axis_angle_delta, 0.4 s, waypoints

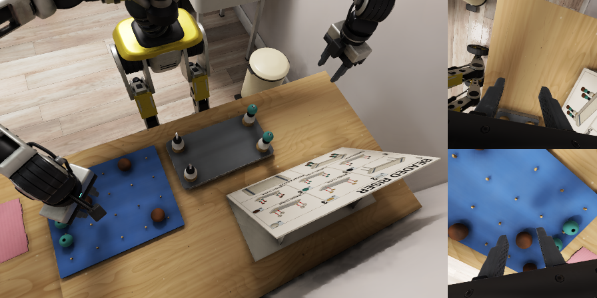R 455 -349 83, 0 0 -100, 73 -68 0, 43. L 377 370 176, 0 0 -100, 100 4 0, 53. Base. Camera 682 -173 740, -32 26 -91, 42 90 11

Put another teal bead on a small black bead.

right position: -0.2 -8.8 -2.7; rotation: -0.01 0.02 -1.00 7.6
left position: 0.0 0.0 0.0
